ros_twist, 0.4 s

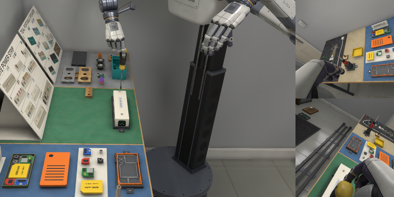R 409 -60 239, -20 11 -97, 47 88 1, 14, tips 18 26 124, 18 67 125, 6 45 63, -10 43 56, -22 41 51. L 429 455 466, 0 0 -100, -100 0 0, 96, tips 15 12 123, 21 -106 124, 4 -106 125, -13 -107 122, -28 -104 102. Base. Camera 1273 1106 846, -58 -65 -49, -78 62 10

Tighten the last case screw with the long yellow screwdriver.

right_twist: {linear: {x: 0.003, y: 0.008, z: 0.001}, angular: {x: 0.00, y: 0.01, z: 1.29}}
right_gripper: {position: 0.001}
right_thumb: {thumb_x: 0.000, thumb_y: 0.000, thumb_z: 0.000}
right_index: {index_x: 0.000, index_y: 0.000, index_z: 0.000}
right_middle: {middle_x: 0.000, middle_y: 0.000, middle_z: 0.000}
right_ring: {ring_x: 0.000, ring_y: 0.000, ring_z: 0.000}
right_little: {little_x: 0.000, little_y: 0.000, little_z: 0.000}
left_twist: {linear: {x: 0.000, y: 0.000, z: 0.000}, angular: {x: 0.00, y: 0.00, z: 0.00}}
left_gripper: {position: 0.096}
left_thumb: {thumb_x: 0.000, thumb_y: 0.000, thumb_z: 0.000}
left_index: {index_x: 0.000, index_y: 0.000, index_z: 0.000}
left_middle: {middle_x: 0.000, middle_y: 0.000, middle_z: 0.000}
left_ring: {ring_x: 0.000, ring_y: 0.000, ring_z: 0.000}
left_little: {little_x: 0.000, little_y: 0.000, little_z: 0.000}
cmd_vel: {linear: {x: 0.000, y: 0.000}, angular: {z: 0.000}}
